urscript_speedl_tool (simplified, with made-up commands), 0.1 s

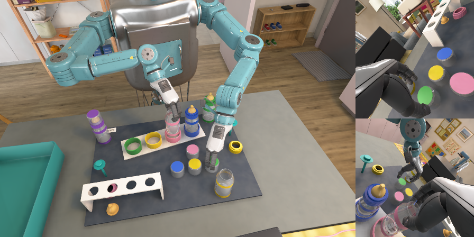R -46 565 568, 4 100 -4, 49 -5 -87, 34, tips 15 22 124, 21 70 125, 4 71 125. L 92 652 434, 0 100 0, 33 0 94, 62, tips 15 -9 124, 21 -85 125, 4 -85 125. Base. Camera 734, -3 72 69, 100 5 0

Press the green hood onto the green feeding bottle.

right: speedl(in_tool([0.012, -0.006, 0.009, 0.00, 0.00, 0.00]), a=5)
right: rq_move(204)
right: set_thumb([0.000, 0.000, 0.000])
right: set_index([0.000, 0.000, 0.000])
right: set_middle([0.000, 0.000, 0.000])
left: speedl(in_tool([0.000, 0.000, 0.000, 0.00, 0.00, 0.00]), a=5)
left: rq_move(91)
left: set_thumb([0.000, 0.000, 0.000])
left: set_index([0.000, 0.000, 0.000])
left: set_middle([0.000, 0.000, 0.000])
set_base([0.000, 0.000, 0.00])
